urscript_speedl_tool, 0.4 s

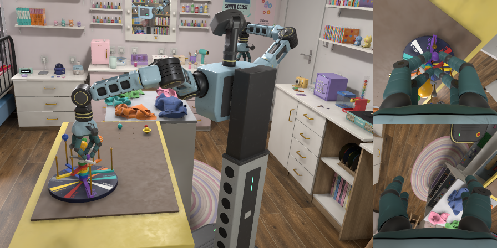R 351 394 2088, 0 100 0, -76 0 -65, 112, tips 19 -66 131, 19 66 131, -19 66 131, -19 -66 131. L -334 565 1127, 0 100 1, -77 0 -64, 10, tips 19 13 131, 19 -13 130, -19 -7 131, -19 4 131. Base. Camera 766, 2 36 93, 100 -5 0

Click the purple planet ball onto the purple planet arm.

speedl(in_tool([0.000, 0.000, 0.000, 0.00, 0.00, 0.00]), a=5) # right
rq_move(0) # right
set_thumb([0.000, 0.000, 0.000]) # right
set_index([0.000, 0.000, 0.000]) # right
set_middle([0.000, 0.000, 0.000]) # right
set_ring([0.000, 0.000, 0.000]) # right
speedl(in_tool([0.001, -0.003, -0.002, 0.00, 0.00, 0.00]), a=5) # left
rq_move(255) # left
set_thumb([0.000, 0.000, 0.000]) # left
set_index([0.000, 0.000, 0.000]) # left
set_middle([0.000, 0.000, 0.000]) # left
set_ring([0.000, 0.000, 0.000]) # left
set_base([0.000, 0.000, 0.000])
